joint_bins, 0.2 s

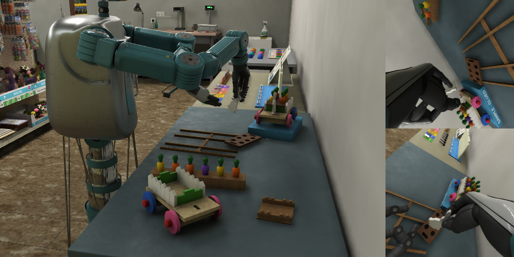R joints 79 13 -62 73 67 -85 4, 547 -34 1052, -18 -17 -97, 63 74 -24, 3, tips 16 39 124, 24 57 126, 7 57 125. L joints 87 1 -106 110 20 -100 25, 461 -23 1026, 71 57 -42, -52 82 24, 19, tips 15 -23 124, 15 -71 125, 6 -43 74. Torso joints 362. Base. Camera 285 -1472 1403, 6 95 -32, 100 -6 0

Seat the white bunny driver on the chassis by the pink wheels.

114 157 144 155 142 144 97 0 128 128 128 128 128 128 128 128 128 132 144 129 146 128 126 127 51 128 128 128 128 128 128 128 128 128 128 128 128 128
